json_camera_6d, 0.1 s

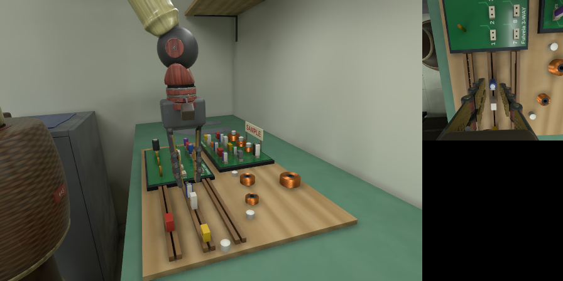R -55 81 543, 4 95 31, 96 -12 25, 30. Camera 325, -4 -95 -31
{"arm": {"position": [-0.055, 0.081, 0.543], "rotation": [-0.280, -0.286, 0.916, 0.959, -0.124, 0.255], "gripper": 0.030}}

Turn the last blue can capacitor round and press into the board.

{"arm": {"position": [-0.054, 0.099, 0.549], "rotation": [-0.280, -0.285, 0.917, 0.959, -0.125, 0.254], "gripper": 0.030}}
